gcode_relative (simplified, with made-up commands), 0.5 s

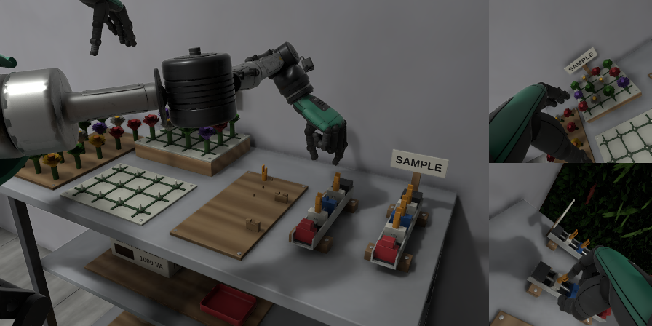R 578 -529 126, 0 -1 -100, -7 -100 1, 18, tips 15 24 124, 14 71 126, 6 44 74, -10 40 66, -22 39 60. L 494 -55 336, 0 0 -100, -100 0 0, 96, tips 15 12 123, 21 -106 124, 4 -106 125, -13 -107 122, -28 -104 102. Base. Camera -249 -764 514, 80 42 -43, 46 -89 -1

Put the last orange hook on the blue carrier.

T1 G91 G1 X18.9 Y62.1 Z-19.3 A0.0 B0.0 C35.2 S16.8
T1 M100 (index) 0.1 -0.9 -0.9
